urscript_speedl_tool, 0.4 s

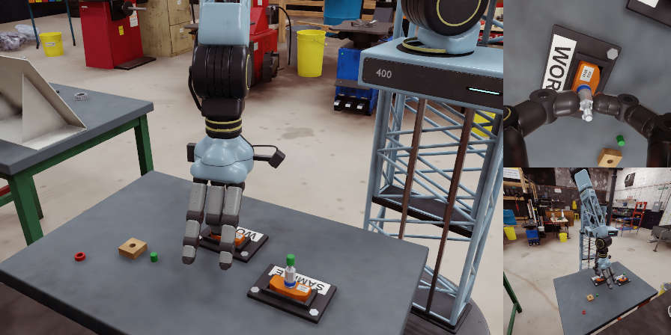R -54 457 665, -2 100 -7, -24 -7 -97, 10, tips 0 -19 157, 30 101 174, 0 14 159, -30 106 172. Camera 1353, -1 46 89, 100 2 0

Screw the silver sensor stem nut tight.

speedl(in_tool([-0.005, -0.001, 0.000, 0.00, -0.12, 1.70]), a=5)
rq_move(255)
set_thumb([0.000, 0.000, 0.000])
set_index([0.000, -0.005, 0.001])
set_middle([0.000, 0.000, 0.000])
set_ring([0.000, 0.000, 0.000])
